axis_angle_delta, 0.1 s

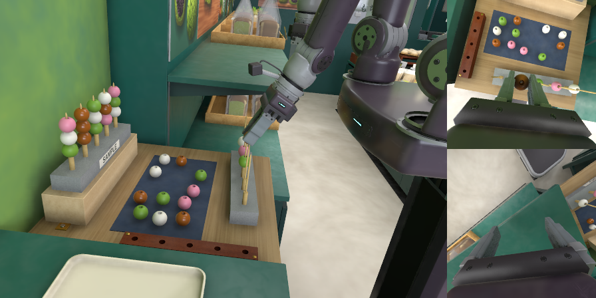R 219 -405 259, 0 0 -100, 43 90 0, 94. L 362 8 153, 50 3 -87, 5 -100 -1, 30. Base. Camera 393 740 450, 3 -91 -42, -99 -8 9

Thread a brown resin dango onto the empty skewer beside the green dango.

right position: 0.0 0.0 0.0
left position: -0.1 -0.1 -1.7; rotation: -0.83 0.01 -0.56 0.1; gripper: 0.0
base: 0.0 0.0 0.0
